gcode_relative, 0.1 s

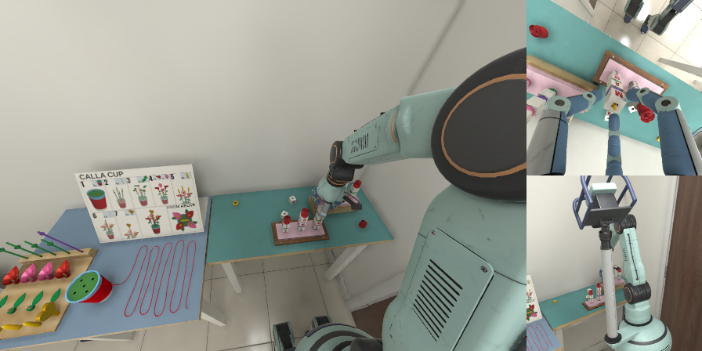R 386 -71 973, 0 1 -100, 4 100 1, 41, tips 0 -28 146, 25 14 147, -25 14 146. Base. Camera 53 199 1523, 69 -9 -72, -13 -99 0

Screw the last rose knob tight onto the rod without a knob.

G91 G1 X0.1 Y-3.0 Z8.7 A0.0 B0.0 C0.5 S41.1
